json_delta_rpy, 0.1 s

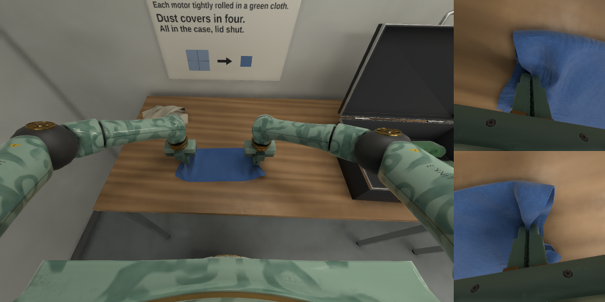R 500 -120 14, 1 0 -100, -1 -100 0, 3. L 501 172 14, 0 -1 -100, 1 -100 1, 2. Base. Head 0 54. Camera 117 0 626, 58 0 -81, 0 -100 0

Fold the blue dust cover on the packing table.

{"right": {"position": {"x": -0.8, "y": 0.4, "z": -1.0}, "grip": 0.00}, "left": {"position": {"x": 0.2, "y": -0.8, "z": -0.4}, "grip": 0.01}}
